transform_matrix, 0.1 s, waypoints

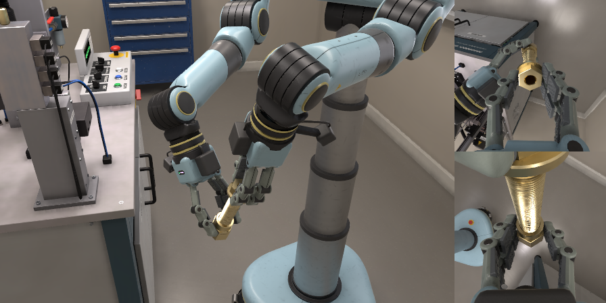R 570 -19 965, 9 51 -85, 98 -19 -1, 36. L 581 29 1077, -10 -36 -93, 67 67 -33, 32. Camera 1023 301 1471, -70 -48 -53, -56 83 0
right matrix: 0.170 0.981 0.093 0.570 0.837 -0.194 0.512 -0.019 0.521 -0.009 -0.854 0.965; gripper: 0.036
left matrix: -0.740 0.665 -0.098 0.581 0.649 0.669 -0.361 0.029 -0.175 -0.331 -0.927 1.077; gripper: 0.032

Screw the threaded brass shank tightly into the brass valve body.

right matrix: 0.175 0.979 0.105 0.570 0.831 -0.204 0.517 -0.020 0.528 -0.003 -0.849 0.967; gripper: 0.000
left matrix: -0.359 0.927 -0.105 0.580 0.880 0.299 -0.370 0.028 -0.311 -0.225 -0.923 1.078; gripper: 0.000
